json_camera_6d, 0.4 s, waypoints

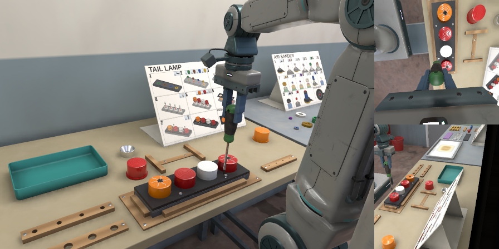R 114 -23 726, -5 91 40, -57 -36 74, 31. Base. Camera 1351, 6 -92 -40
{"arm": {"position": [0.114, -0.023, 0.726], "rotation": [-0.819, 0.192, -0.541, -0.572, -0.356, 0.739], "gripper": 0.031}, "base": [0.000, 0.000, 0.000]}

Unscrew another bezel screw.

{"arm": {"position": [0.090, -0.017, 0.706], "rotation": [-0.967, -0.149, 0.209, 0.250, -0.372, 0.894], "gripper": 0.000}, "base": [0.000, 0.000, 0.000]}
